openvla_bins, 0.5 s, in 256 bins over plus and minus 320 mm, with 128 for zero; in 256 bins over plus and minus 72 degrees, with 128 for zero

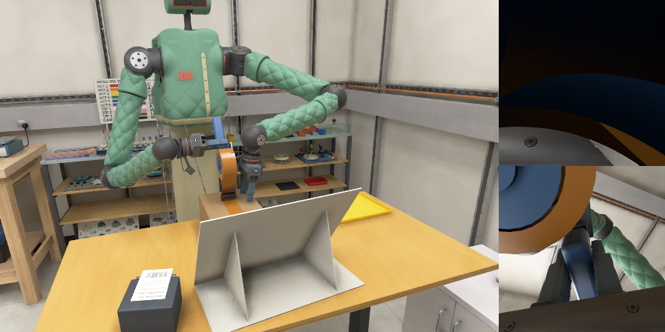R -93 -82 1160, 95 -12 28, -23 29 93, 22. L -11 102 1155, -12 96 25, -31 -27 91, 70. Base. Camera 570, -3 -95 -30

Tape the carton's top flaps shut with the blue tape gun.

117 127 163 106 131 122 0 128 128 128 128 128 128 162 128 128 128
